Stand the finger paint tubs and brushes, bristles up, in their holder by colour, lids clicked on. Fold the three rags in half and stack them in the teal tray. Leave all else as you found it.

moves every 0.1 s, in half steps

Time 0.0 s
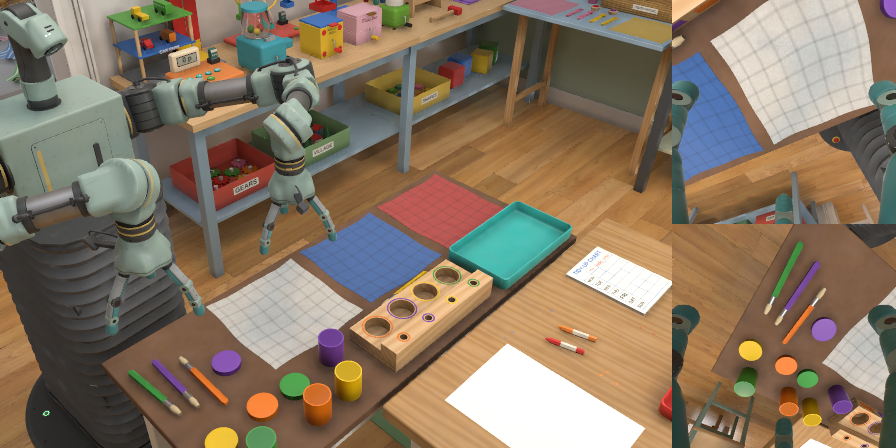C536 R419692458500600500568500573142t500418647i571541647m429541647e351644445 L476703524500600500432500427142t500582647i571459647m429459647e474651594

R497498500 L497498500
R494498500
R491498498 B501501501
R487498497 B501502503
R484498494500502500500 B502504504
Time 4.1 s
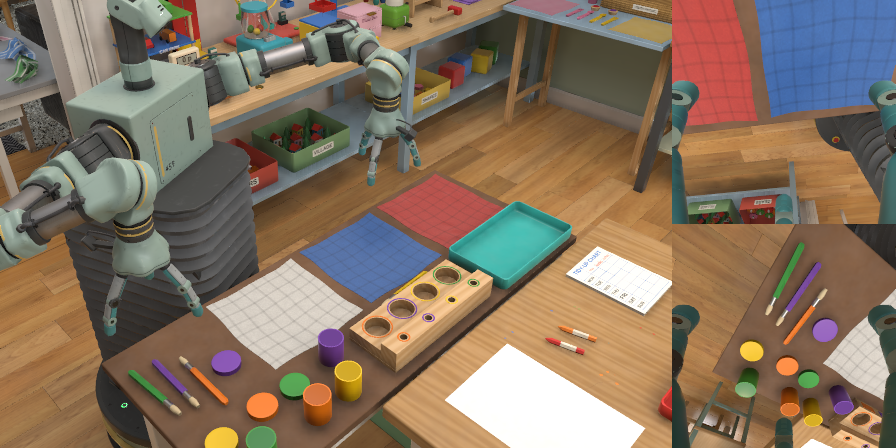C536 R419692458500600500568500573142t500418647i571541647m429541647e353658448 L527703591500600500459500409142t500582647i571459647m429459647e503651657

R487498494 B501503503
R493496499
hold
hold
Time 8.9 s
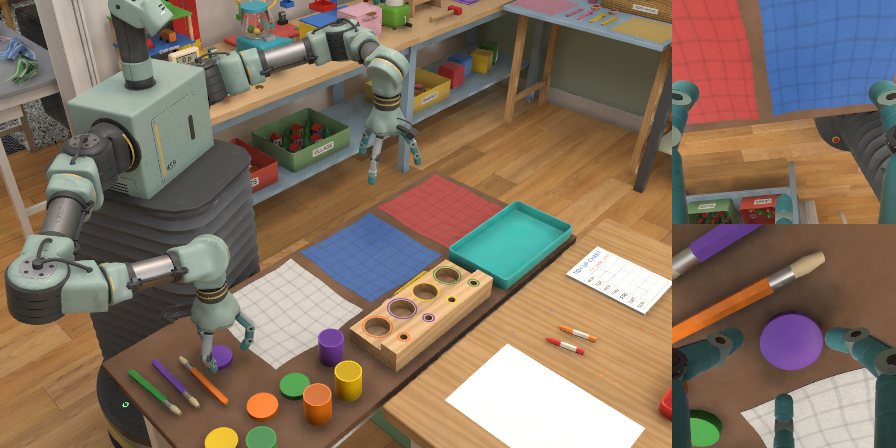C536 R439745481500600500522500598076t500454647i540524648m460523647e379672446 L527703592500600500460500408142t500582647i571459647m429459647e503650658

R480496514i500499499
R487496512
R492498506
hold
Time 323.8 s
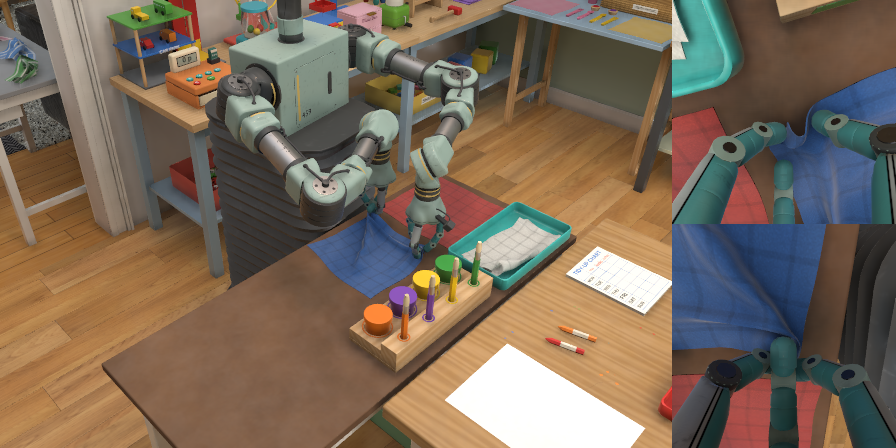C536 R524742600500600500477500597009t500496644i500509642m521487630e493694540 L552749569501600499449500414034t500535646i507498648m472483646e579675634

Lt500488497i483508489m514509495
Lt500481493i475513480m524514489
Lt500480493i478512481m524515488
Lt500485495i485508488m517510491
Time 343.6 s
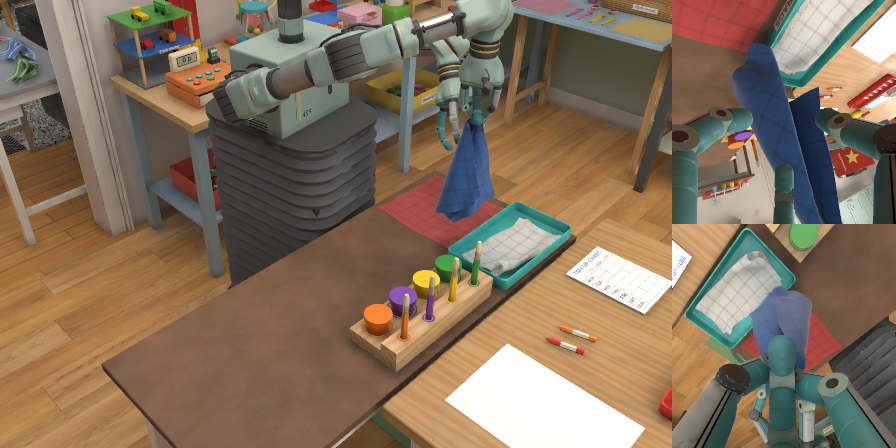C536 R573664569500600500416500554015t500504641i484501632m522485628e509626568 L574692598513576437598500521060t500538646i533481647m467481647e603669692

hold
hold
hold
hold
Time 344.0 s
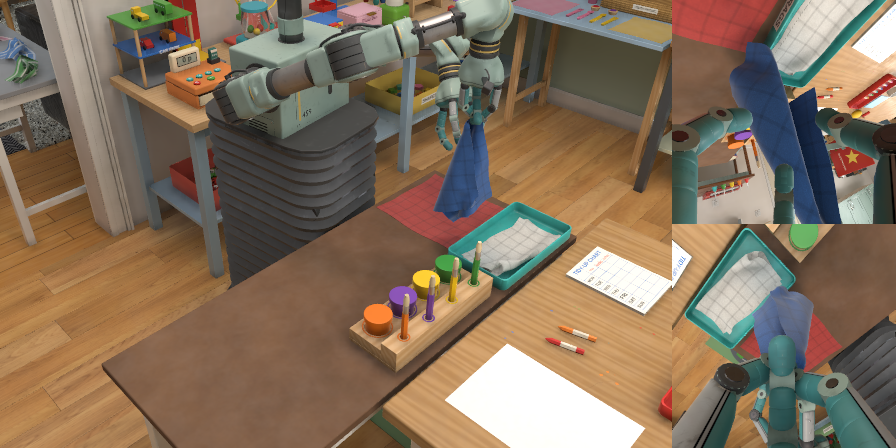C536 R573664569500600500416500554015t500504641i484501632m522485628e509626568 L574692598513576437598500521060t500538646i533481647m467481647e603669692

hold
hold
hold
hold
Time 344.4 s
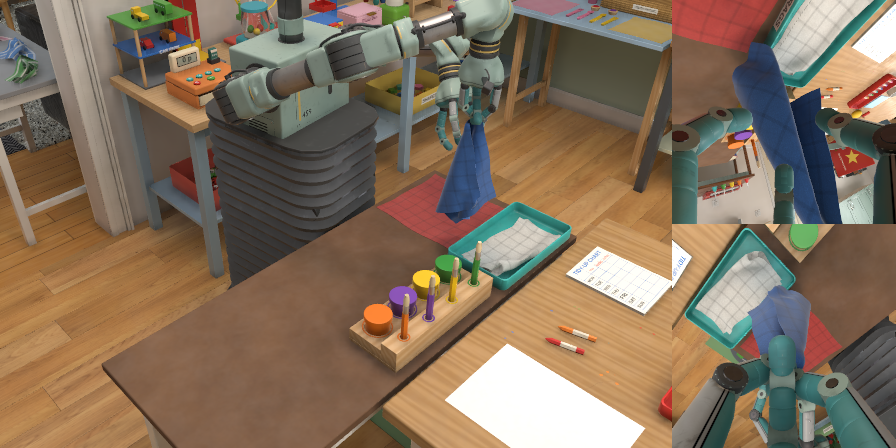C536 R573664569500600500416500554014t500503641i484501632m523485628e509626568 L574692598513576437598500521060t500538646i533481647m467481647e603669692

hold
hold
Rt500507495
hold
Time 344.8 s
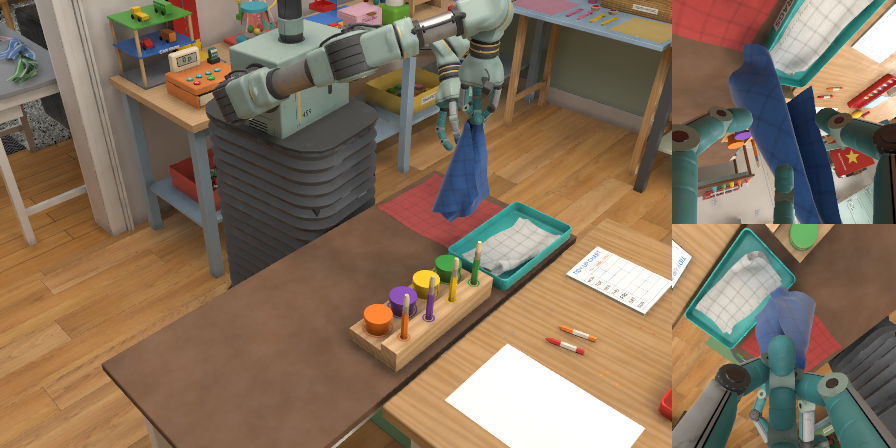C536 R573664569500600500416500554015t500504641i484501632m522485628e509626568 L574692598513576437598500521060t500538646i533481647m467481647e603669692

hold
hold
hold
hold
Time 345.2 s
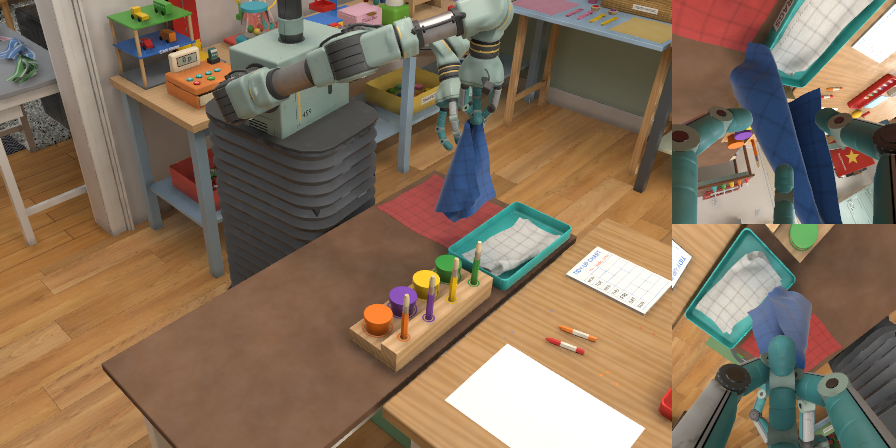C536 R573664569500600500416500554015t500504641i484501632m522485628e509626568 L574692598513576437598500521060t500538646i533481647m467481647e603669692

hold
hold
hold
hold
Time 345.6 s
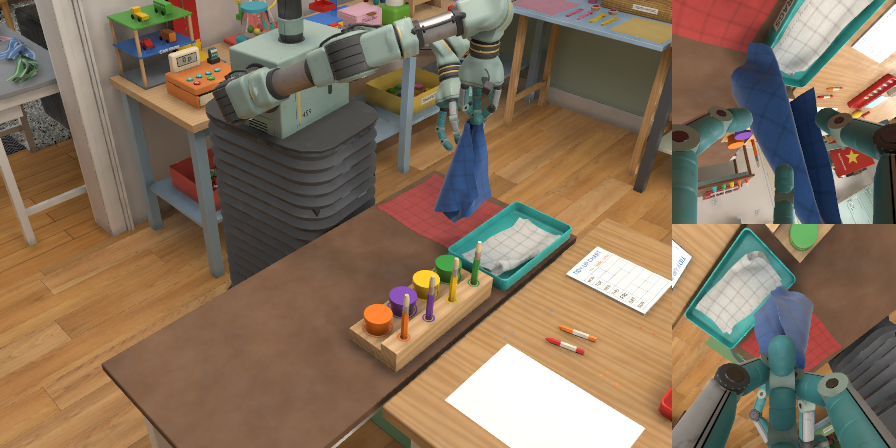C536 R573664569500600500416500554015t500504641i484501632m523485628e509626568 L574692598513576437598500521060t500538646i533481647m467481647e603669692

hold
Rt500507494
hold
hold
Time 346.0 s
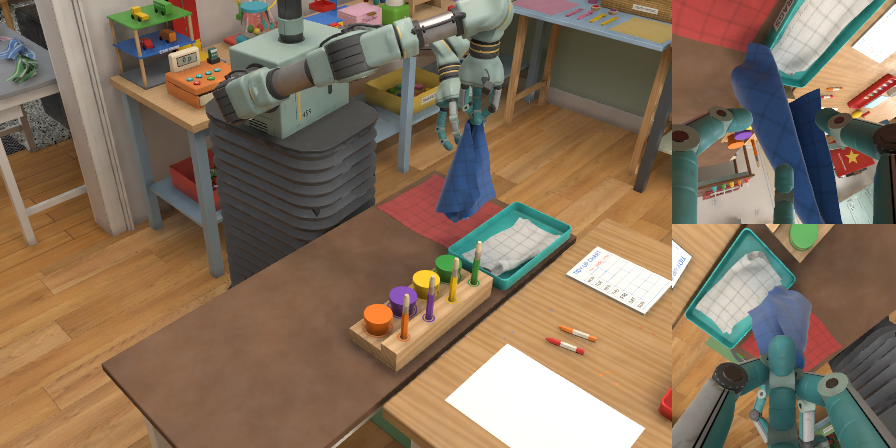C536 R573664569500600500416500554014t500503641i484501632m523485627e509626568 L574692598513576437598500521060t500538646i533481647m467481647e603669692

hold
hold
Rt500507495
hold
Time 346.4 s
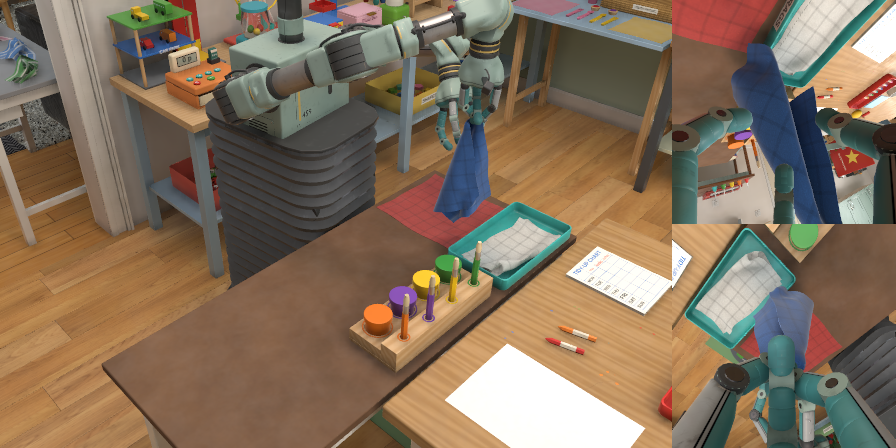C536 R573664569500600500416500554015t500504640i484501632m522485627e509626568 L574692598513576437598500521060t500538646i533481647m467481647e603669692

hold
hold
hold
hold
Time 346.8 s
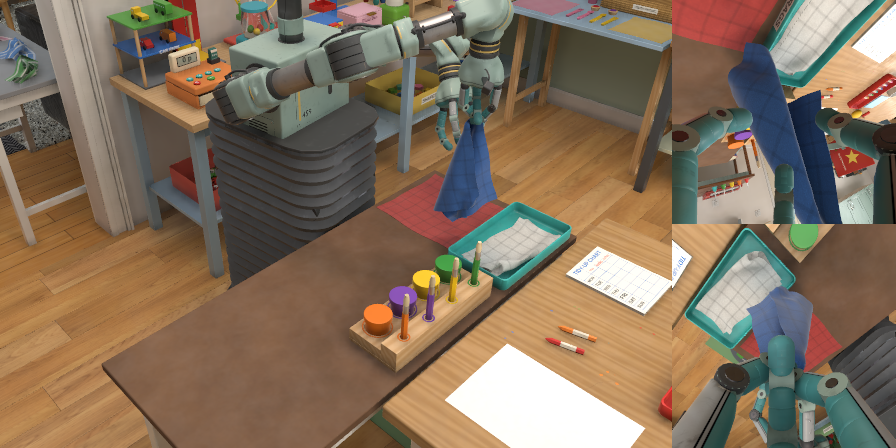C536 R573664569500600500416500554015t500504640i484501632m522485627e509626568 L574692598513576437598500521060t500538646i533481647m467481647e603669692

hold
hold
hold
hold
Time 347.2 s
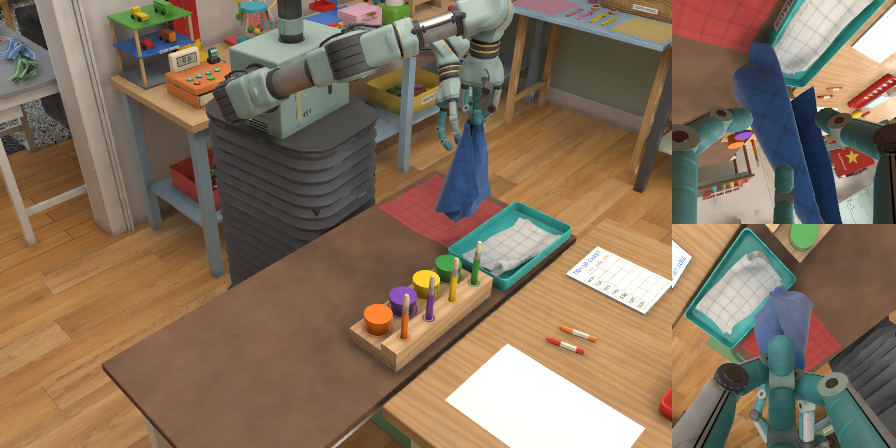C536 R573664569500600500416500554015t500504640i484501632m522485627e509626568 L574692598513576437598500521060t500538646i533481647m467481647e603669692

hold
hold
hold
hold
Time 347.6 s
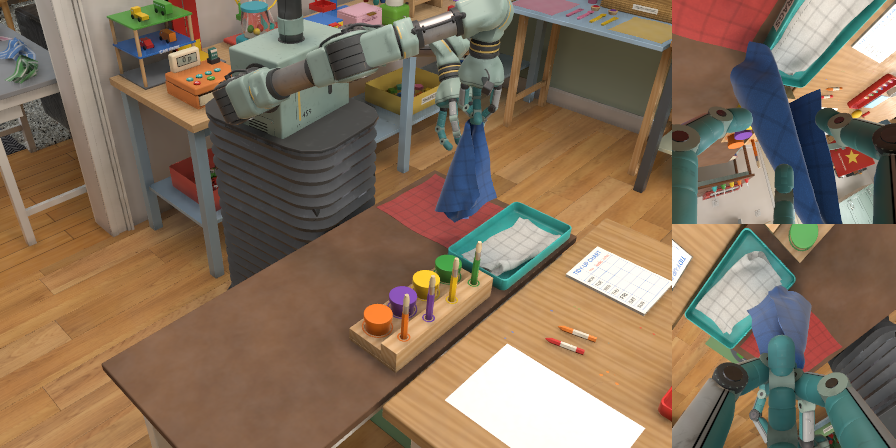C536 R573664569500600500416500554015t500503641i484501632m523485627e509626568 L574692598513576437598500521060t500538646i533481647m467481647e603669692

hold
hold
hold
hold
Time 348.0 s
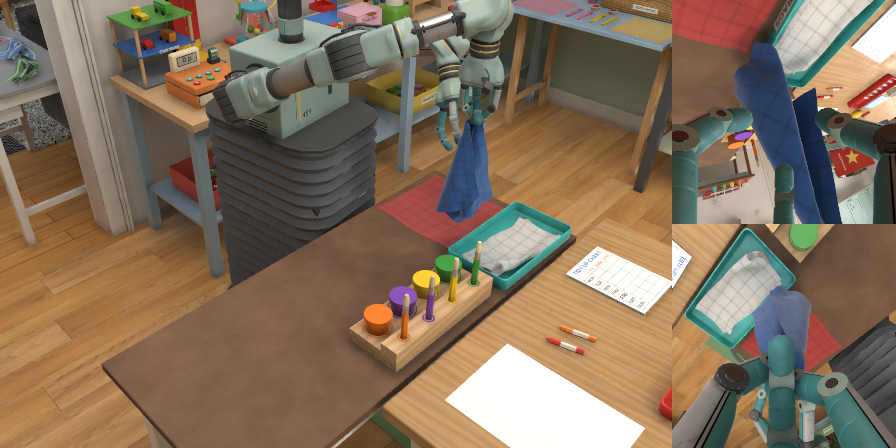C536 R573664569500600500416500554015t500504640i484501632m522485627e509626568 L574692598513576437598500521060t500538646i533481647m467481647e603669692

hold
hold
hold
hold
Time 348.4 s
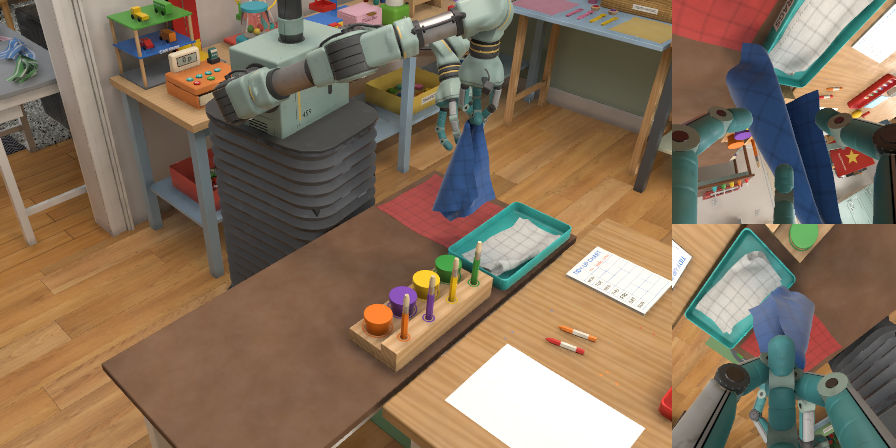C536 R573664569500600500416500554015t500504640i484501632m522485627e509626568 L574692598513576437598500521060t500538646i533481647m467481647e603669692

hold
hold
hold
hold
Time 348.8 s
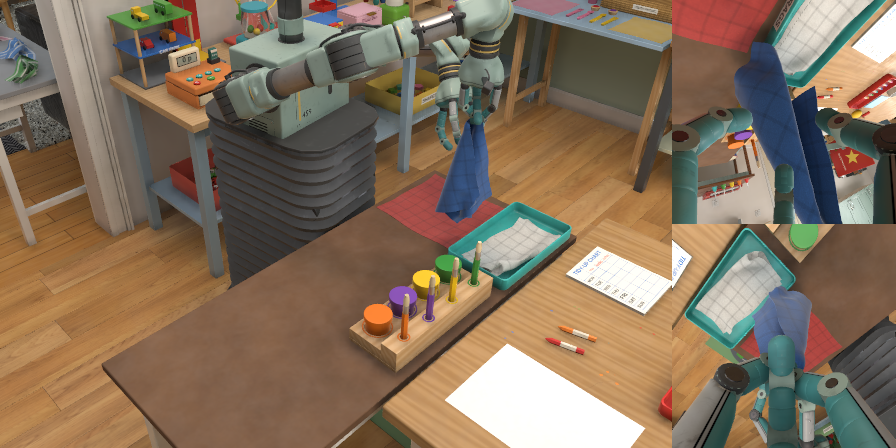C536 R573664569500600500416500554015t500504640i484501632m522485627e509626568 L574692598513576437598500521060t500538646i533481647m467481647e603669692

hold
hold
hold
hold
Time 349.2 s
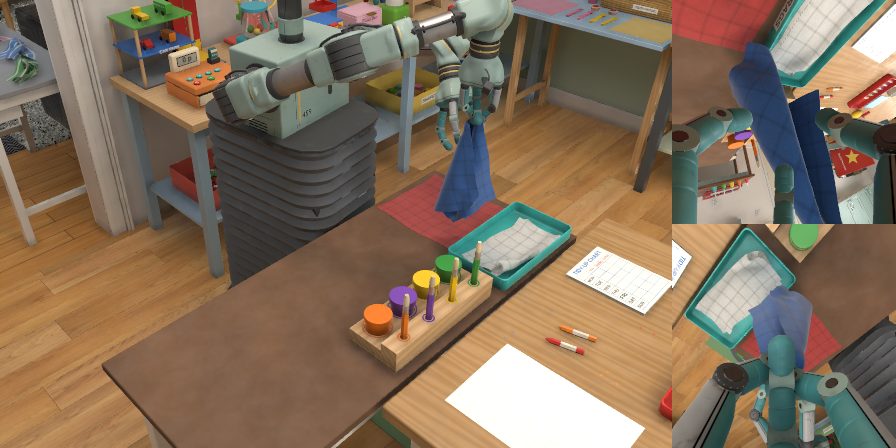C536 R573664569500600500416500554015t500503640i484501632m523485627e509626568 L574692598513576437598500521060t500538646i533481647m467481647e603669692

hold
hold
hold
hold
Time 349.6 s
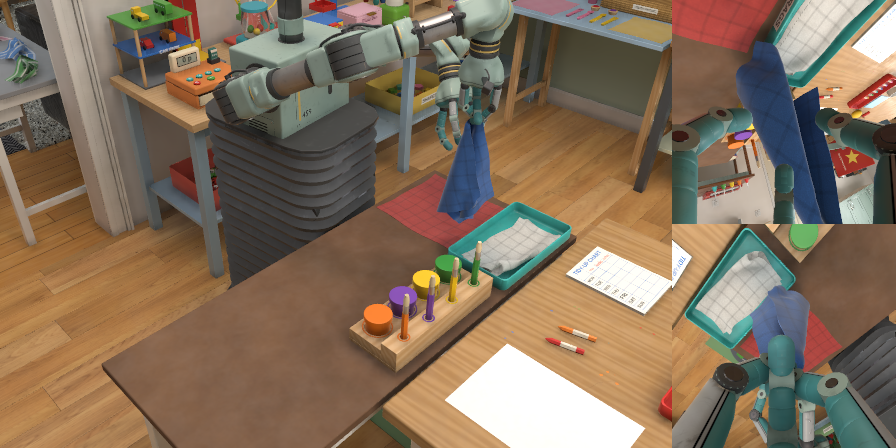C536 R573664569500600500416500554015t500503640i484501632m523485627e509626568 L574692598513576437598500521060t500538646i533481647m467481647e603669692

hold
hold
hold
hold
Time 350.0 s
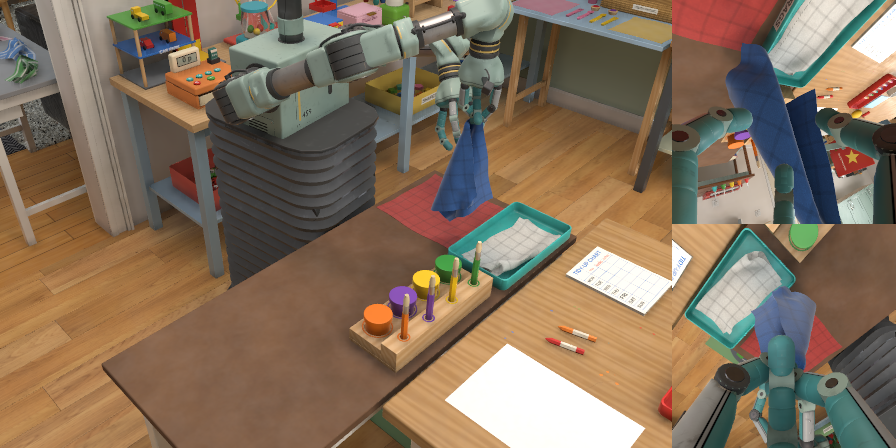C536 R573664569500600500416500554015t500504640i484501632m522485627e509626568 L574692598513576437598500521060t500538646i533481647m467481647e603669692

hold
hold
hold
hold
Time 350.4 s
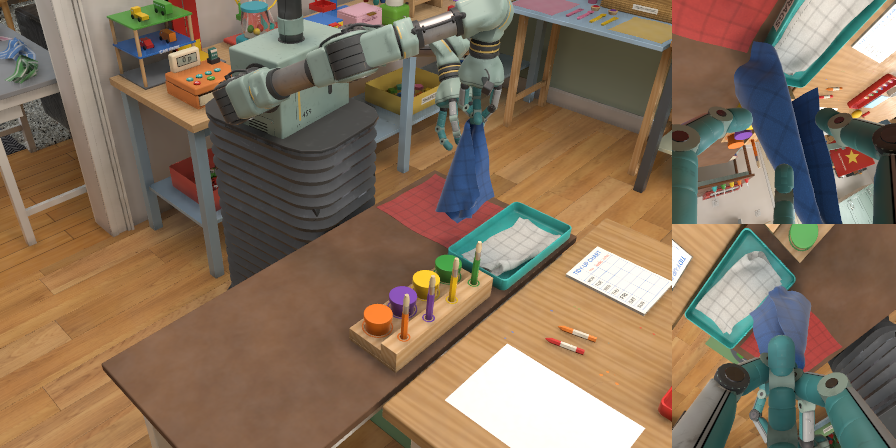C536 R573664569500600500416500554015t500504640i484501632m523485627e509626568 L574692598513576437598500521060t500538646i533481647m467481647e603669692

hold
hold
hold
hold
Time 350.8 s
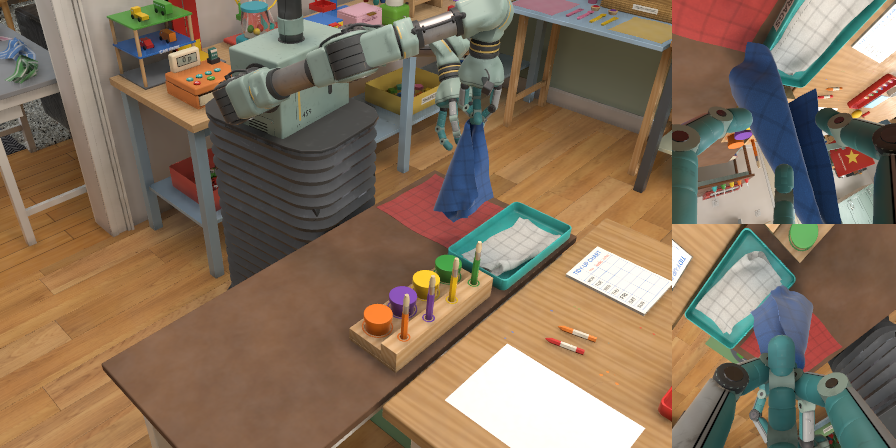C536 R573664569500600500416500554015t500503640i484501632m523485627e509626568 L574692598513576437598500521060t500538646i533481647m467481647e603669692

hold
hold
hold
hold
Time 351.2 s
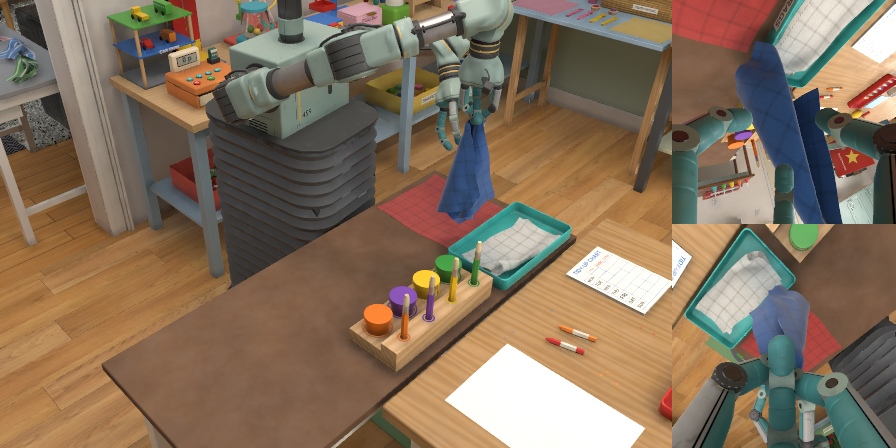C536 R573664569500600500416500554015t500503641i484501632m523485627e509626568 L574692598513576437598500521060t500538646i533481647m467481647e603669692

hold
L512502495502500507500t500497500i498502500m503502500
L520504489502500513500t500496499i494504498m506504498
L533504481504500522500t500498500i498502500m503501500
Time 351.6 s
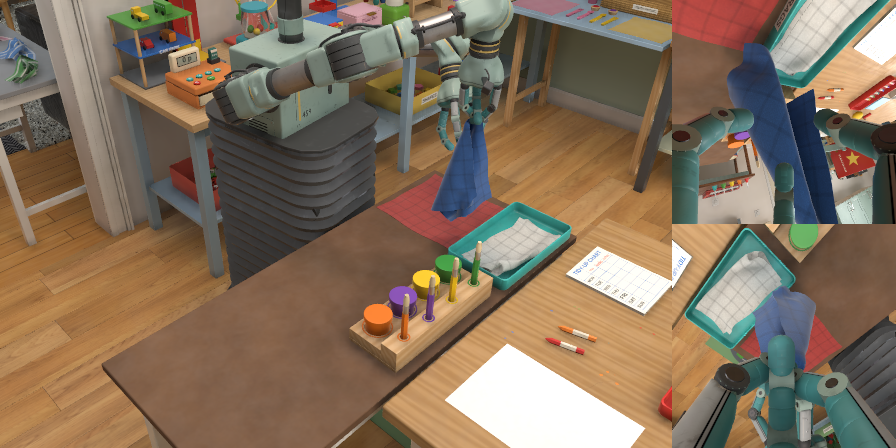C536 R573664569500600500416500554015t500504640i484501632m523485627e509626568 L574692597512577437598502521058t500537646i532481647m468482647e603670692

L538506478505502525500t500495499i493504498m507504498
L544506474505502528500t500500501i501499501m499499501
L544506474503502530500
R506500500 L544506474505500531500
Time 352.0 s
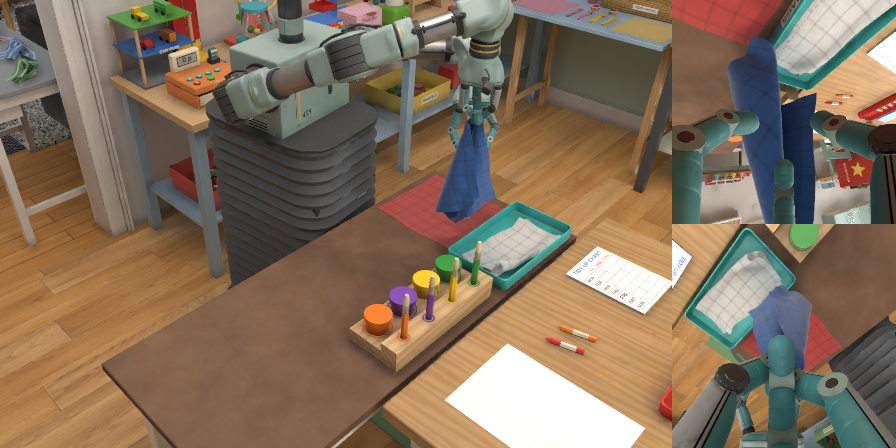C536 R574664569500600500416500554015t500504640i484501632m523485627e509626568 L581693593498580440596518520051t500534647i529483646m471483646e603673691

L542506476505500531500t500501500
L542506476506500529500i501500500
L544506474505502528500
L544506474505502528500
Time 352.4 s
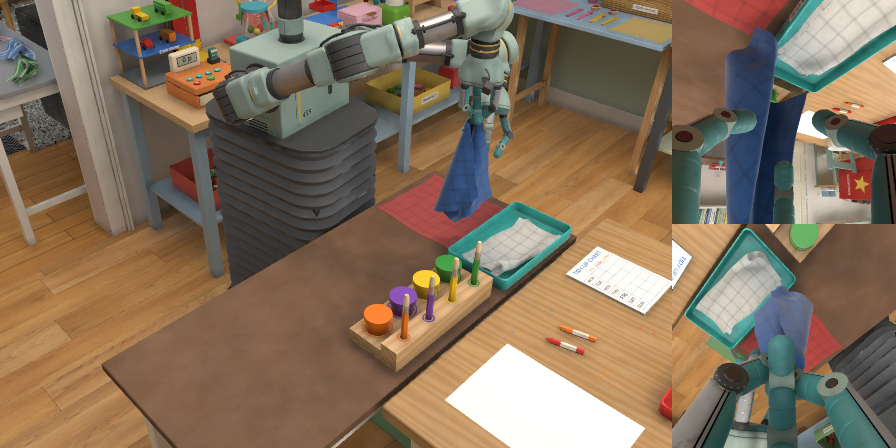C536 R574664569500600500416500554015t500504640i484501632m523485627e509626568 L586693589485580442592532521054t500535647i530483647m470483647e602675687

L544508474503502530500
L541510475505500528500
L538512472505500528500
L524524463504500520500
